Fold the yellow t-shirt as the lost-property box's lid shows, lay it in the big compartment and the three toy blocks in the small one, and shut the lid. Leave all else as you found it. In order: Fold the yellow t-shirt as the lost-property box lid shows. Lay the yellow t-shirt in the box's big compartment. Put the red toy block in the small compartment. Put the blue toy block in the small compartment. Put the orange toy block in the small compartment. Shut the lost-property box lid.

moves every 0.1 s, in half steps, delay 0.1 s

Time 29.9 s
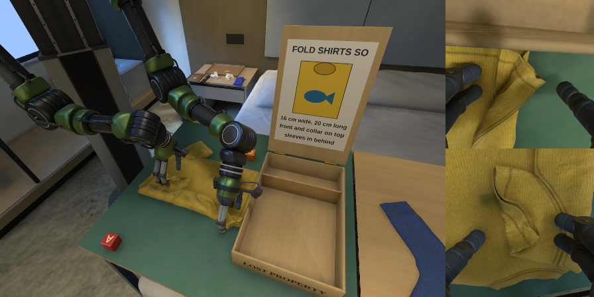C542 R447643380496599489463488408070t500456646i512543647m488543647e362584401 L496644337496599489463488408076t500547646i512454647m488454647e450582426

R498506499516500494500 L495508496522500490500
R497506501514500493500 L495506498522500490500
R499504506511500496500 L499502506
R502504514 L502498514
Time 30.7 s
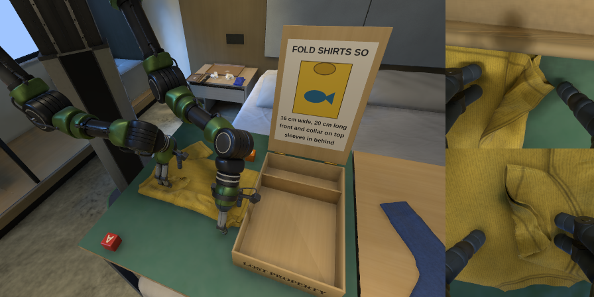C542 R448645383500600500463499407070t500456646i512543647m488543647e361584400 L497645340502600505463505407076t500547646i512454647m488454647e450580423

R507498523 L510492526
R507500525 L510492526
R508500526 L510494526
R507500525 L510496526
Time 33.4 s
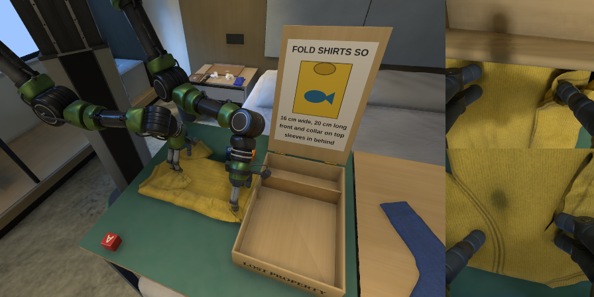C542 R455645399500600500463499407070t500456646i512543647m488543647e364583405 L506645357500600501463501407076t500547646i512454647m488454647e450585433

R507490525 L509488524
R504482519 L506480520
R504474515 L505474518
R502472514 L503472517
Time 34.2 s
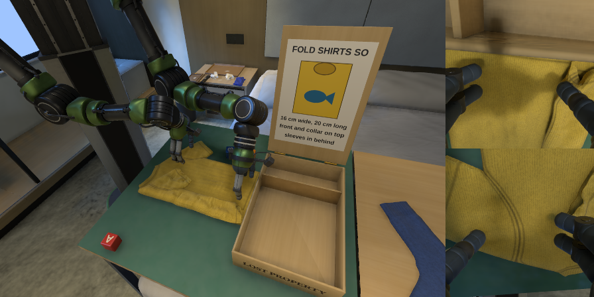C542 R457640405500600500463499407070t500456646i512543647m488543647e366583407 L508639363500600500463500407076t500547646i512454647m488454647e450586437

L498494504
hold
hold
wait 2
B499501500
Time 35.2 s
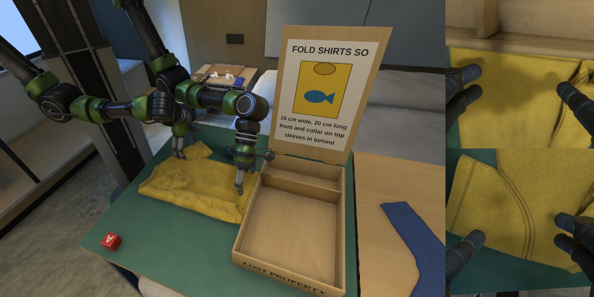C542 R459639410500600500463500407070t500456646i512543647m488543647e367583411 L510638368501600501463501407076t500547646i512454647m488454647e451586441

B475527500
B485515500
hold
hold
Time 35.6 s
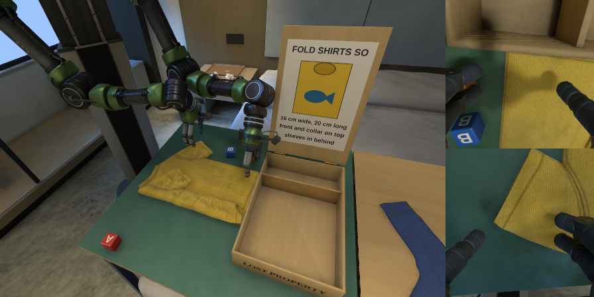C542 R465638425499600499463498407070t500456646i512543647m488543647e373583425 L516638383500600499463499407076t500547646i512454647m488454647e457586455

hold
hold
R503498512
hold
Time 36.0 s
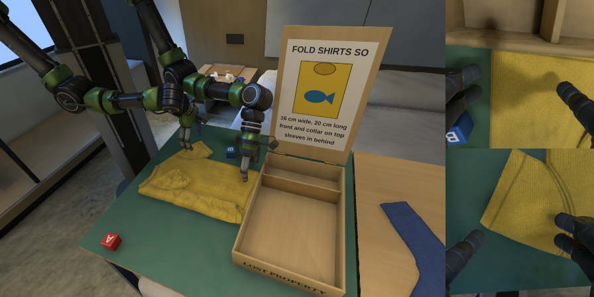C542 R463639421500600500463500407070t500456646i512543647m488543647e372583424 L514638379501600501463501407076t500547646i512454647m488454647e456586454

hold
hold
hold
hold
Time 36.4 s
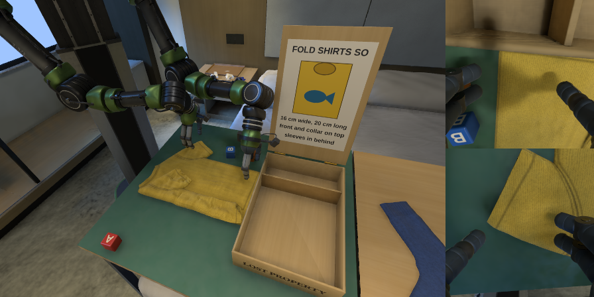C542 R464639423500600500463499407070t500456646i512543647m488543647e372583424 L515638381500600500463500407076t500547646i512454647m488454647e457586454

hold
hold
hold
R500502500m500499500 L497500501m500501500
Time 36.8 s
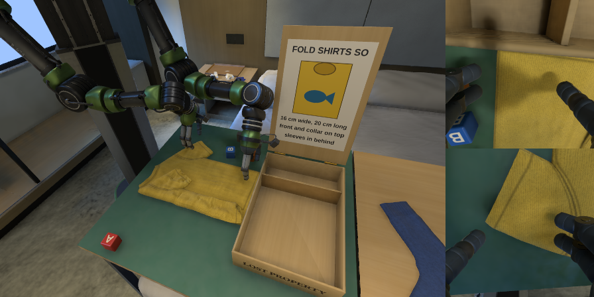C542 R464639423500600500463499407070t500456646i512543647m488543647e372583424 L515638381500600500463500407076t500547646i512454647m488454647e457586454

R501504498t500505500i500496500m500496500 L498504499t500495500i500504500m500504500
R503506499t500503500i500497500m500497500 L500506500t500497500i500503500m500503500
R504506502t500505500i500495500m500495500 L501508503t500496500i500504500m500505500
R505508502t500505500i500495500m500495500 L501508503t500495500i500504500m500505500
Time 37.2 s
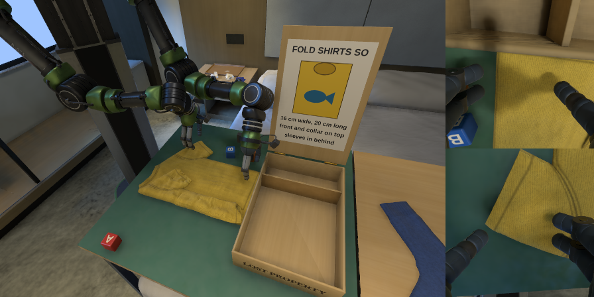C542 R464639422500600500463500407064t500459646i512540647m488540647e373583424 L515639380500600500463500407070t500544646i512457647m488457647e457586454

R505508502t500506499 L499508502i500505500m500505500
R504508502t500514498i500490499m500490499 L499508502t500495500i500505500m500505500
R504508500t500505500i500495500m500495500 L499508502t500495500i500505500m500505500
R504508500t500500501i500499500m500499500 L499508502t500495500i500505500m500505500
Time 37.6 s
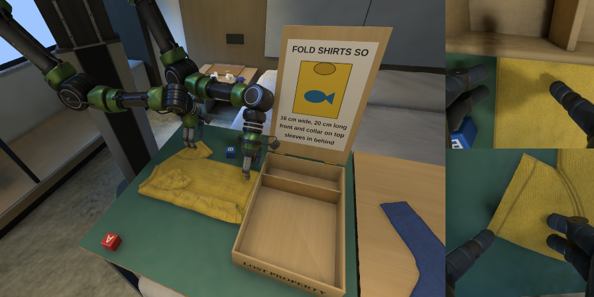C542 R465641423500600500463499407047t500469645i512533646m488533646e374582424 L516641381500600500463500407060t500539646i512461647m488462647e457586454

R504506500t500504500i500496500m500496500 L501508503t500495500i500505500m500505500
R504506502t500502500i500497500m500497500 L501508503t500495500i500505500m500505500
R504508502t500505499 L501508503t500494500i500505500m500505500
R504508502t500512497i500491498m500491498 L499508502t500494500i500506500m500505500
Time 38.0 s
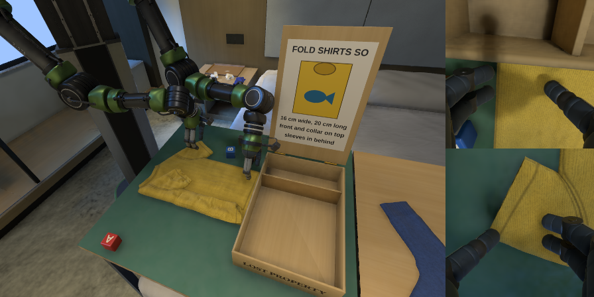C542 R466642423500600500463499407041t500471645i512530647m488530646e375581424 L516642381500600500463500407049t500533646i512467647m488468647e457586454

R504508500t500504500i500495500m500495500 L499506502t500494500i500506500m500505500
R504508500t500502501i500496500m500496500 L499506502t500494500i500506500m500505500
R504508500t500500501 L499508502i500506500m500505500
R504508502t500506498i500495499m500495499 L499510502t500496499i500504499m500503499
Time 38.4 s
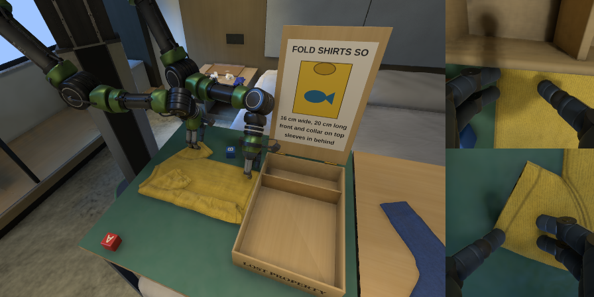C542 R467644423500600500463499407031t500476645i512524646m488524646e376580424 L516644381500600500463500407035t500526646i512473647m488473647e457586454

R501510503t500501500i500499500m500499500 L499512502t500491497i500507498m500507498
R499512502t500498501 L497512501t500499500i500501500m500502500
R497512501i500501501m500501501 L497512501
R497512501 L497512501t500504501
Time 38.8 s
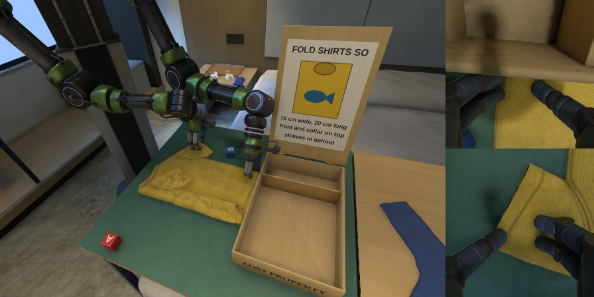C542 R468646423500600500463499407028t500478645i512523646m488522646e377580424 L517646381500600500463500407025t500521645i512478646m488478646e457586454

R497512501 L497512501
R497508501
Li500501500
R496502498t500504499i500497499m500497499 L496500498t500496499i500504499m500503499
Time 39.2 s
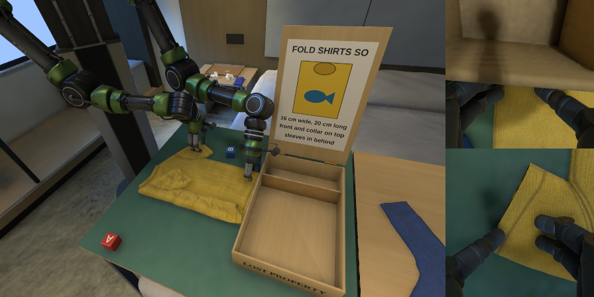C542 R468647423500600500463500407029t500477645i512523647m488523647e377580424 L517648381500600500463500407029t500523645i512477647m488477647e457586454

Rt500509497i500493498m500493498 L497500497t500491497i500508498m500507498
R495502496t500515494i500488496m500488496 L495500496t500484494i500513496m500512496
R495500496t500520492i500484495m500484495 L495498496t500480492i500516494m500516495
R495498496t500517493i500486495m500486495 L495498496t500483493i500514495m500514495
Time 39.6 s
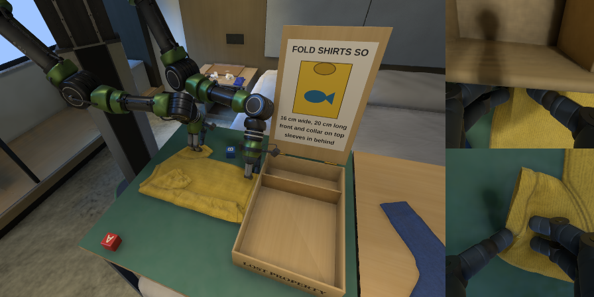C542 R468648422500600500463500407010t500487642i512515644m488515644e377580424 L516648381500600500463500407009t500512641i512486644m488485644e458586454

R495498496i500489497m500490497 L495496496t500489496i500510497m500510497
R495498496t500506499m500493499 L495496496t500494499m500506499
R495498496t500506498i500492498m500493498 L495496496t500493498i500508498m500507499
R495498496t500508498m500492498 L497498497m500508498
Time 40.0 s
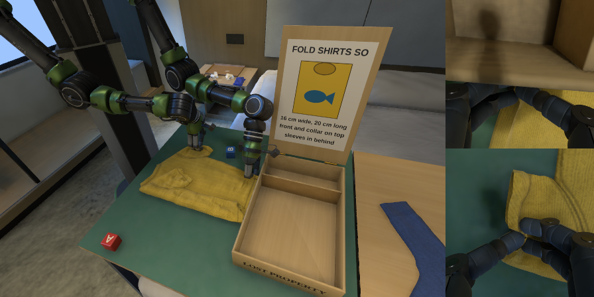C542 R468648421500600500463499407000t500496639i512508643m488508643e377580423 L516648380500600500463500407000t500505640i512492643m488492643e458586454

R495498496t500509497i500490497m500491497 L497498497t500491496i500510497m500509497
R495498496t500510495i500490496m500490496 L497498497t500489495i500511496m500510496
R495498496t500511495i500488496m500489496 L495498496m500510496
R495498496i500488495m500488495 L495498496t500488494i500511495
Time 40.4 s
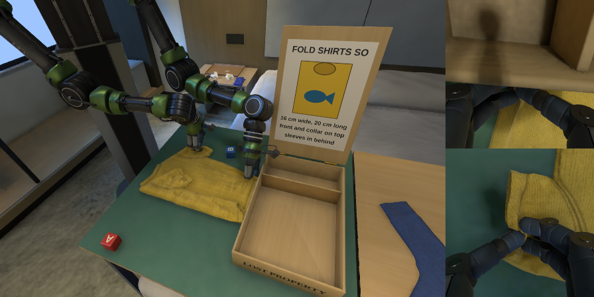C542 R467648421500600500463500407000t500496640i512508644m488508644e377580423 L516648379500600500463500407000t500505640i512493644m488493644e458585453

L495498496m500511495
Rt500512494i500488495m500488495 Li500512495
Rt500513494 Lt500488494
hold
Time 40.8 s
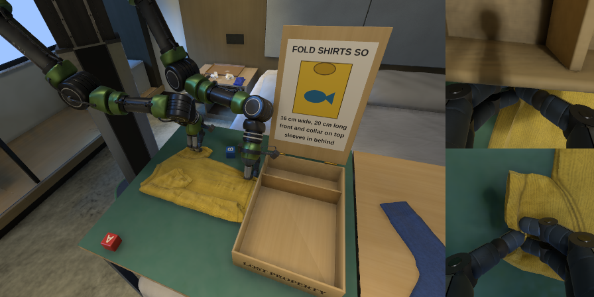C542 R467648420500600500463500407000t500496641i512508645m488507645e377580423 L516648378500600500463500407000t500505641i512493644m488493644e458585453

Ri500487494m500487494
Rt500513493
Ri500486494
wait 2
R494490493502500496500 L496492498
R491480485 L496488494503500499500
R487472479502500495500 L493482490
R486468476502500495500 L492480488505500498500t500487494
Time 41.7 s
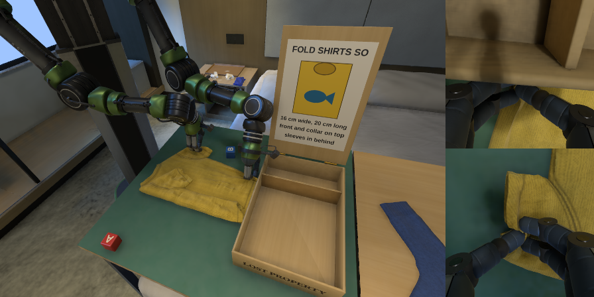C542 R467646419501600500463501407000t500496641i512508645m488507645e376581422 L515647378500600501463501407000t500505641i512493644m488493644e458585453

R485466474503500493500 L491480490
R486464472503500493500 L491480490505500498500m500512495
R484464471503500493500 L491480490505500498500i500513494
R484464471503500493500 L492480488505500498500t500487493
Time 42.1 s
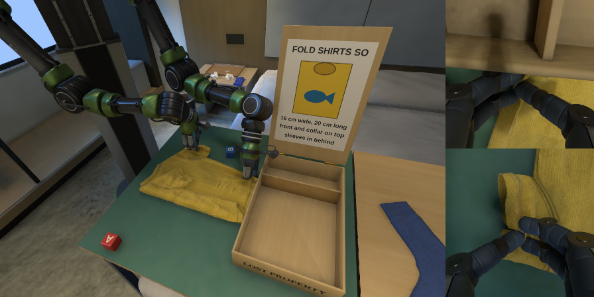C542 R465641415505600502463504407000t500496641i512508645m488507645e373582421 L514644376501600503463503407000t500504641i512493645m488493644e458585451

R484464471503500493500 L491480485506500496500
R485466469504500491500 L491482485506500496500
R483470469504500491500 L491484485506500496500
R483472469504500491500 L490486487505500498500
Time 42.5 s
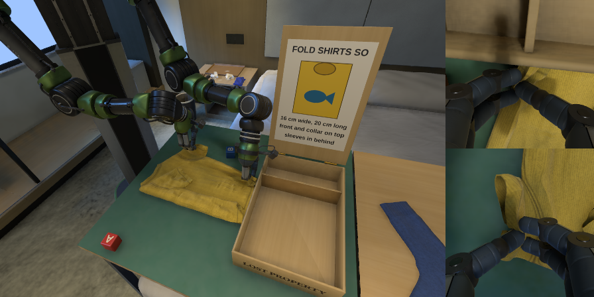C542 R463636410509599504463507407000t500496641i512508645m488507645e370584420 L514642374503600507463507407000t500504641i512493645m488493644e458584449

R482476466504500491500 L490488487505500498500
R484478467503500493500 L491490485505500498500
R482482466505502493500 L491492485506500496500
R481484468505502493500 L489492484508500497500
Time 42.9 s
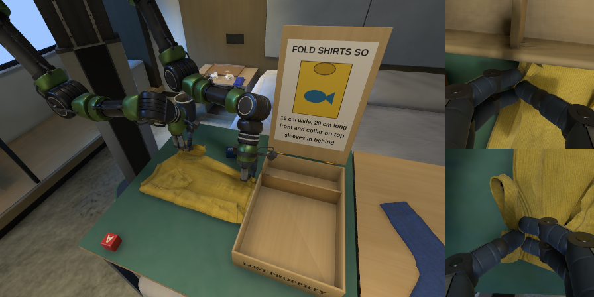C542 R461632404514599506463511408000t500496641i512508645m488507645e367585418 L513640372504599510463510408000t500504641i512493645m488493644e458583447

R481484468507500494500 L490494483
R482484466507500494500 L488494482506500496500
R482486466507500494500 L489496484505500498500
R482488466507500494500 L489496484506500496500
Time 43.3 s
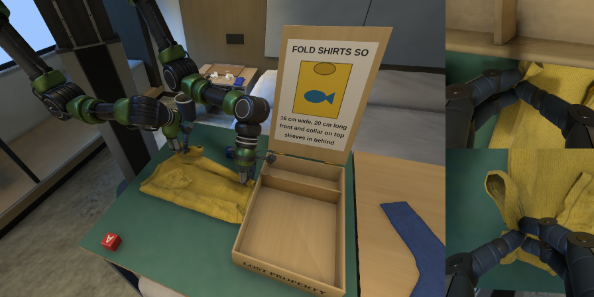C542 R458630399517598510464516408000t500496641i512508645m488507645e365585416 L511640369505599513463514408000t500504641i512493645m488493644e458581444

R482492466507500494500 L490496487506500496500
R484494467507500494500 L492496488506500496500
R482498466506500496500 L493498490505500498500
R482502466507500499500 L494498493505500498500
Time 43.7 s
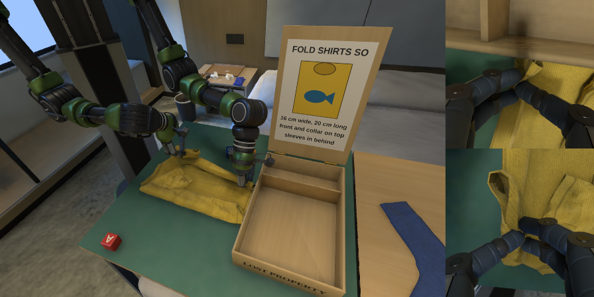C542 R456629394520597514464520409000t500496641i512508645m488507645e364585413 L510639367507598517463518409000t500504641i512493645m488493644e458580441

R481508463509500500500 L494500493505500498500
R483514464509500500500 L493502495505500498500
R480518465509500500500 L496504494505500498500
R482522466509498500500 L495506496505500498500
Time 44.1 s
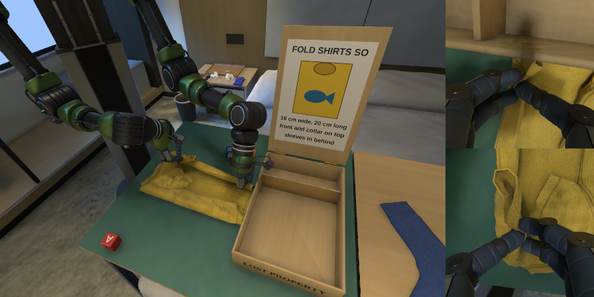C542 R454630388520596518464525410000t500496641i512508645m488507645e364584410 L510640366508598520464521409000t500504641i512493645m488493644e459579439

R484522467508498501500 L497506497505500498500
R485522469508498501500 L496506498505500498500
R486522472508500501500 L496506498
R486520476508500501500 L496506500503500497500
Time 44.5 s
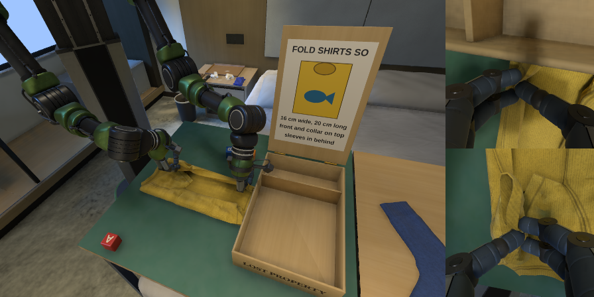C542 R452634383520595523465529411000t500496641i512508645m488507645e364583406 L510641365509597522464524410000t500504641i512493645m488493644e459578438

R488520477508498501500 L496506500
R487518479 L497504501
R490516483505498502500 L497504501503500499500
R490516483505498502500 L499504502
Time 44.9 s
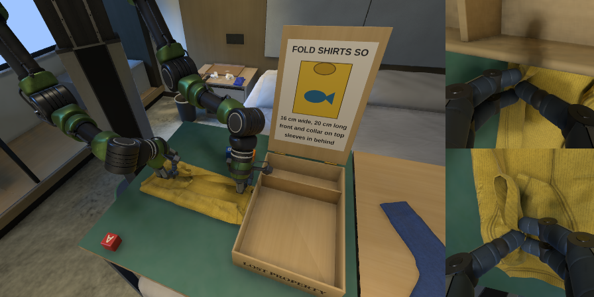C542 R450637379519594527465532412000t500496641i512508645m488507645e366581403 L510642365510597524464526410000t500504641i512493645m488493644e459578437

R491516485507498503500 L498504504
R491516485505498502500 L498504504
R492514488505498504500 L500504504
R491514490505498504500 L500504504
